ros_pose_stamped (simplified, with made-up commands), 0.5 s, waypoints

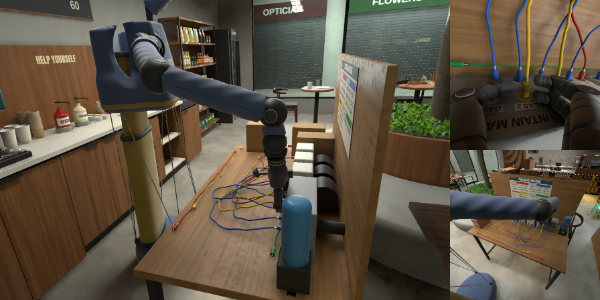R 689 -856 105, 13 20 -97, 22 95 22, 27, tips 0 -25 158, 15 24 160, -15 25 160. Base. Camera 543 -1743 637, -5 94 -34, 100 4 -5
pose: {position: {x: 0.6895, y: -0.8559, z: 0.1053}, orientation: {x: 0.117, y: 0.986, z: 0.108, w: 0.051}}
gripper: {position: 0.0268}
thumb: {thumb_x: 0.0000, thumb_y: -0.0249, thumb_z: 0.1585}
index: {index_x: 0.0152, index_y: 0.0237, index_z: 0.1598}
middle: {middle_x: -0.0152, middle_y: 0.0251, middle_z: 0.1599}
base: {forward: 0.0000, left: 0.0000, turn_left: 0.000}

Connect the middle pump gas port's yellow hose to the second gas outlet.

pose: {position: {x: 0.6896, y: -0.8547, z: 0.1035}, orientation: {x: 0.109, y: 0.986, z: 0.106, w: 0.069}}
gripper: {position: 0.0000}
thumb: {thumb_x: 0.0000, thumb_y: -0.0065, thumb_z: 0.1503}
index: {index_x: 0.0152, index_y: 0.0093, index_z: 0.1538}
middle: {middle_x: -0.0152, middle_y: 0.0108, middle_z: 0.1541}
base: {forward: -0.0001, left: 0.0000, turn_left: 0.000}
